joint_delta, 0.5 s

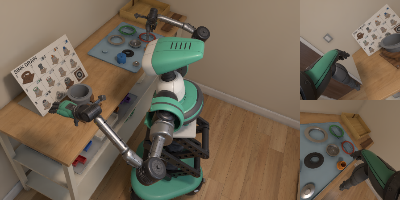R joints 92 127 -55 127 -102 100 -100, 280 -558 184, -1 8 -100, 13 -99 -8, 96, tips 15 -12 123, 21 106 124, 4 106 125, -13 107 122, -28 105 102. L joints 116 91 -69 116 99 -61 6, 517 328 271, 32 -13 -94, -87 35 -34, 96, tips 15 12 123, 21 -106 124, 4 -106 125, -13 -107 122, -28 -104 102. Torso joints 139. Base. Camera 118 1066 1235, 4 -69 -72, -98 -15 10

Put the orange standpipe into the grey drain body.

R312456543464509503768500t500501500i500500500m500500500r500499500l500500500 L501500501500501499500500 T499 B500500500
